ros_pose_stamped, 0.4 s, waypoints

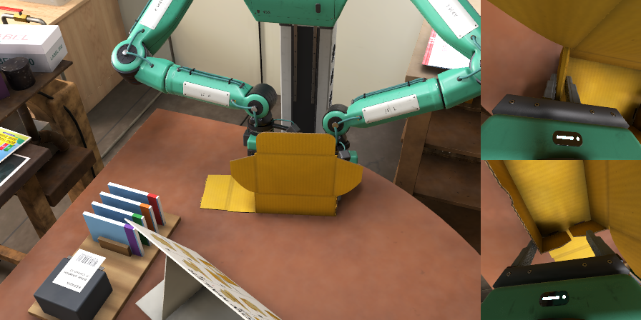R 470 -13 71, 16 1 -99, 99 3 16, 101. L 479 188 27, 37 6 -93, 17 -98 0, 18. Base. Camera 1429 284 1011, -70 -26 -67, -29 95 -7
right_pose: {position: {x: 0.4700, y: -0.0128, z: 0.0713}, orientation: {x: 0.693, y: 0.716, z: 0.061, w: 0.053}}
right_gripper: {position: 0.1008}
left_pose: {position: {x: 0.4791, y: 0.1882, z: 0.0268}, orientation: {x: -0.978, y: -0.086, z: -0.188, w: 0.015}}
left_gripper: {position: 0.0180}
base: {forward: 0.0000, left: 0.0000, turn_left: 0.000}

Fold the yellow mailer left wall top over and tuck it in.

right_pose: {position: {x: 0.4668, y: -0.0151, z: 0.0568}, orientation: {x: 0.695, y: 0.717, z: 0.036, w: 0.035}}
right_gripper: {position: 0.0982}
left_pose: {position: {x: 0.4767, y: 0.1934, z: 0.0271}, orientation: {x: -0.955, y: -0.082, z: -0.284, w: 0.028}}
left_gripper: {position: 0.0085}
base: {forward: 0.0000, left: 0.0001, turn_left: 0.000}
